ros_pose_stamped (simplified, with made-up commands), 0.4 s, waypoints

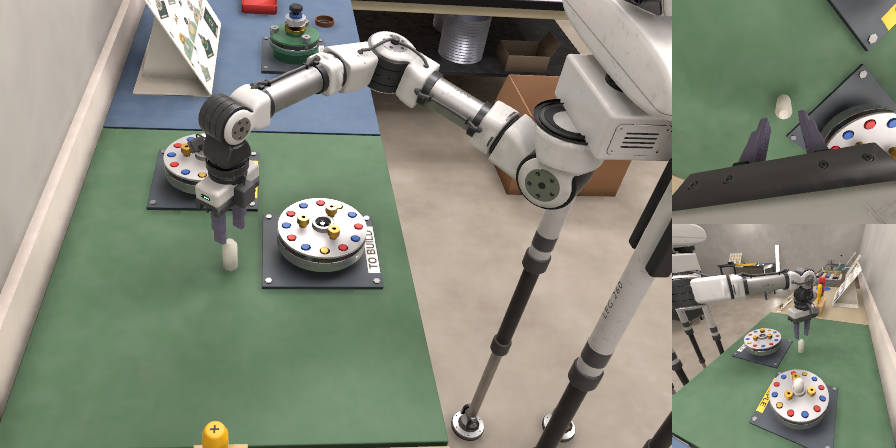R 802 17 951, 0 0 -100, -59 -81 0, 40. Base. Camera 743 895 1729, -11 -75 -65, -99 7 8
pose: {position: {x: 0.8018, y: 0.0170, z: 0.9514}, orientation: {x: 0.950, y: -0.312, z: 0.000, w: 0.001}}
gripper: {position: 0.0397}
base: {forward: 0.0000, left: 0.0000, turn_left: 0.000}

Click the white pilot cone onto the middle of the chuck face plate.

pose: {position: {x: 0.8018, y: 0.0170, z: 0.9109}, orientation: {x: 0.950, y: -0.311, z: 0.000, w: 0.001}}
base: {forward: -0.0002, left: -0.0001, turn_left: 0.000}
